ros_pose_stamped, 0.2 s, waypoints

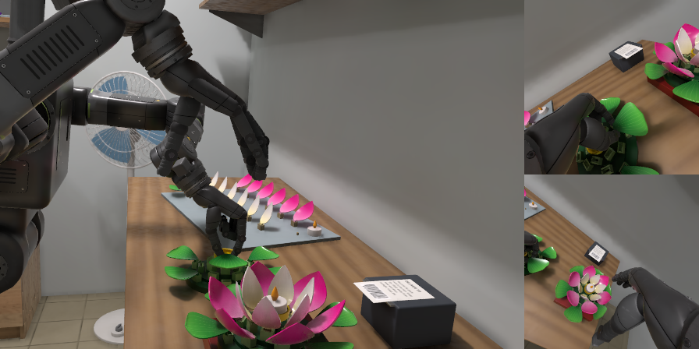R 329 -463 302, 0 0 -100, 100 0 0, 96, tips 15 -12 123, 21 106 124, 4 106 125, -13 107 122, -28 104 102. L 411 -196 75, 1 -22 -98, -99 12 -3, 0, tips 15 -36 124, 16 -58 125, 6 -45 63, -10 -43 56, -22 -42 51. Base. Camera 233 -1069 425, 26 94 -21, 97 -25 6
right_pose: {position: {x: 0.3289, y: -0.4634, z: 0.3019}, orientation: {x: -0.707, y: -0.707, z: 0.001, w: 0.001}}
right_gripper: {position: 0.0960}
right_thumb: {thumb_x: 0.0150, thumb_y: -0.0120, thumb_z: 0.1231}
right_index: {index_x: 0.0211, index_y: 0.1056, index_z: 0.1242}
right_middle: {middle_x: 0.0039, middle_y: 0.1063, middle_z: 0.1253}
right_ring: {ring_x: -0.0125, ring_y: 0.1067, ring_z: 0.1216}
right_little: {little_x: -0.0281, little_y: 0.1044, little_z: 0.1022}
left_pose: {position: {x: 0.4105, y: -0.1957, z: 0.0754}, orientation: {x: 0.659, y: -0.744, z: 0.085, w: 0.072}}
left_gripper: {position: 0.0005}
left_thumb: {thumb_x: 0.0150, thumb_y: -0.0358, thumb_z: 0.1242}
left_index: {index_x: 0.0159, index_y: -0.0575, index_z: 0.1250}
left_middle: {middle_x: 0.0063, middle_y: -0.0450, middle_z: 0.0628}
left_ring: {ring_x: -0.0097, ring_y: -0.0428, ring_z: 0.0562}
left_little: {little_x: -0.0220, little_y: -0.0417, little_z: 0.0514}
base: {forward: 0.0000, left: 0.0000, turn_left: 0.000}

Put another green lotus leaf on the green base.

right_pose: {position: {x: 0.3290, y: -0.4627, z: 0.3020}, orientation: {x: -0.707, y: -0.707, z: 0.001, w: 0.001}}
left_pose: {position: {x: 0.4103, y: -0.2129, z: 0.0494}, orientation: {x: 0.671, y: -0.733, z: 0.089, w: 0.068}}
left_gripper: {position: 0.0000}
left_thumb: {thumb_x: 0.0167, thumb_y: -0.0489, thumb_z: 0.1200}
left_index: {index_x: 0.0179, index_y: -0.0449, index_z: 0.1209}
left_middle: {middle_x: 0.0062, middle_y: -0.0451, middle_z: 0.0628}
left_ring: {ring_x: -0.0098, ring_y: -0.0430, ring_z: 0.0561}
left_little: {little_x: -0.0214, little_y: -0.0410, little_z: 0.0522}
